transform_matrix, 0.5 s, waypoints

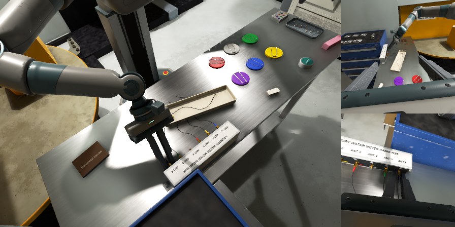R 718 -393 27, 62 -16 -77, -8 -99 15, 15. L 646 163 293, -6 -92 -38, -100 4 5, 128. Camera 901 -471 600, -46 30 -84, 67 74 -10
right matrix: 0.782 -0.077 0.618 0.718 0.031 -0.986 -0.161 -0.393 0.622 0.145 -0.769 0.027; gripper: 0.015
left matrix: 0.026 -0.998 -0.056 0.646 -0.385 0.041 -0.922 0.163 0.923 0.046 -0.383 0.293; gripper: 0.128

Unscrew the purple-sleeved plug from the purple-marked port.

right matrix: 0.739 -0.064 0.670 0.720 -0.445 -0.793 0.415 -0.395 0.505 -0.605 -0.615 0.034
left matrix: 0.026 -0.998 -0.055 0.646 -0.385 0.041 -0.922 0.162 0.923 0.045 -0.383 0.292
